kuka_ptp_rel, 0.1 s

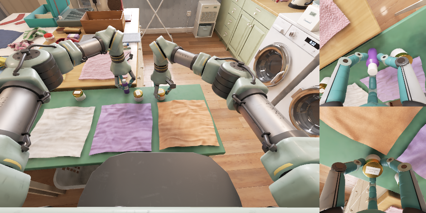R joints 80 4 -84 57 -137 108 105, 598 -5 38, 0 0 -100, -7 100 0, 42, tips 0 -28 146, 24 14 146, -26 15 146. L joints 87 21 -96 57 -119 99 -81, 638 182 56, 0 0 -100, 7 -100 0, 25, tips 0 20 146, 18 -10 146, -18 -11 146. Torso joints 325. Base. Head 0 52. Camera 103 1 552, 62 0 -79, 0 -100 0

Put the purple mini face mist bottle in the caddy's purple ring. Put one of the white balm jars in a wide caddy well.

R: GRIP(26.9)
L: PTP_REL {A1 0.00, A2 0.02, A3 0.01, A4 0.05, A5 -0.01, A6 0.00, A7 0.03}
L: GRIP(9.5)
